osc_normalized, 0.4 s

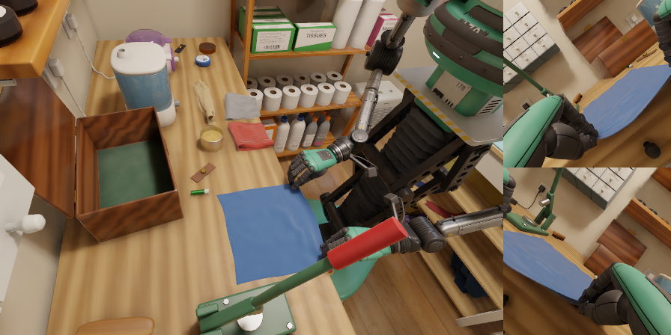R 353 6 18, 58 10 -81, 79 14 59, 0, tips 14 42 125, 19 52 126, 3 49 126, -13 47 122, -28 49 109. L 349 204 17, 58 -10 -81, -80 14 -59, 0, tips 16 -41 125, 23 -48 125, 4 -49 126, -13 -47 122, -28 -49 110. Base. Camera 650 362 614, -24 -58 -78, -96 27 10

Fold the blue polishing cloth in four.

[0.003, -0.011, 0.037, -0.002, 0.052, 0.007, 1.00, 0.000, 0.000, 0.000, 0.000, 0.000, 0.000, 0.000, 0.000, 0.000, 0.000, 0.000, 0.000, 0.000, 0.000, 0.000, 0.007, 0.006, 0.041, -0.004, 0.046, -0.014, 1.00, 0.000, 0.000, 0.000, 0.000, 0.000, 0.000, 0.000, 0.000, 0.000, 0.000, 0.000, 0.000, 0.000, 0.000, 0.000, 0.000, 0.000, 0.000]
